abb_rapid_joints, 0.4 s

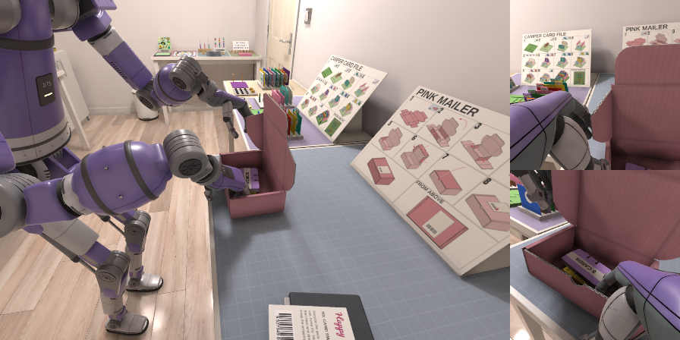R joints 39 24 -21 98 46 -71 6, 474 -102 806, -22 26 -94, 91 41 -9, 54, tips 15 13 124, 21 81 125, 4 81 125, -13 80 121. L joints 44 20 -38 118 -6 -88 88, 518 75 909, 33 -35 -88, -78 -62 -5, 39, tips 15 -20 124, 21 -75 126, 4 -74 125, -12 -74 122. Torso joints 456. Base. Camera 551 -580 1214, 1 83 -56, 100 1 3
T_ROB_R: MoveAbsJ [38.9,24.4,-21.5,98.1,45.6,-71.2,5.7], vmax, fine, tool0;
T_ROB_R: g_MoveTo 53.5;
T_ROB_R: Set_thumb [15.2,12.6,124.4];
T_ROB_R: Set_index [20.9,81.2,125.0];
T_ROB_R: Set_middle [4.0,81.0,125.1];
T_ROB_R: Set_ring [-12.6,80.3,120.9];
T_ROB_L: MoveAbsJ [44.0,19.7,-38.3,117.5,-6.4,-88.5,88.0], vmax, fine, tool0;
T_ROB_L: g_MoveTo 39.5;
T_ROB_L: Set_thumb [14.7,-20.0,124.4];
T_ROB_L: Set_index [20.6,-75.4,125.8];
T_ROB_L: Set_middle [3.7,-73.7,125.1];
T_ROB_L: Set_ring [-12.3,-73.8,121.8];
Set_torso [455.8];
Set_base [0.0,0.0,0.0];

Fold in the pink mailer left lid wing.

T_ROB_R: MoveAbsJ [39.6,23.9,-21.9,95.2,46.6,-71.4,4.7], vmax, fine, tool0;
T_ROB_R: g_MoveTo 54.1;
T_ROB_R: Set_thumb [14.5,12.7,124.1];
T_ROB_R: Set_index [21.0,81.4,125.0];
T_ROB_R: Set_middle [3.9,81.1,124.8];
T_ROB_R: Set_ring [-18.3,102.4,121.0];
T_ROB_L: MoveAbsJ [44.3,19.2,-42.5,114.1,-10.1,-77.4,86.5], vmax, fine, tool0;
T_ROB_L: g_MoveTo 37.5;
T_ROB_L: Set_thumb [14.9,-19.7,124.3];
T_ROB_L: Set_index [21.5,-71.5,124.7];
T_ROB_L: Set_middle [3.2,-74.5,125.7];
T_ROB_L: Set_ring [-12.4,-73.7,121.8];
Set_base [0.3,-0.1,0.0];
